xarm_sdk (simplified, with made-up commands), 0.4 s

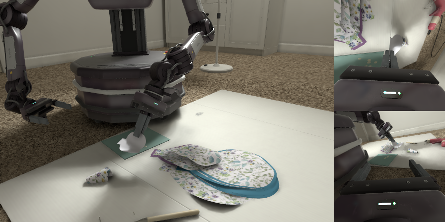R 300 -248 111, 40 91 -7, 91 -40 -11, 110. L 474 68 101, 38 -39 -84, 58 -61 54, 2. Camera 1169 144 449, -93 2 -37, 3 100 -3
right.set_servo_cartesian([300.2, -248.4, 110.8, -121.6, -82.7, 7.8])
right.set_gripper_position(850)
left.set_servo_cartesian([474.3, 67.7, 101.1, 147.1, -0.1, 43.9])
left.set_gripper_position(12)

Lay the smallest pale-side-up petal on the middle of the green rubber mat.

right.set_servo_cartesian([300.2, -248.3, 110.8, -121.9, -82.6, 8.2])
left.set_servo_cartesian([379.2, 73.3, 99.9, 147.0, -0.1, 34.1])
left.set_gripper_position(0)
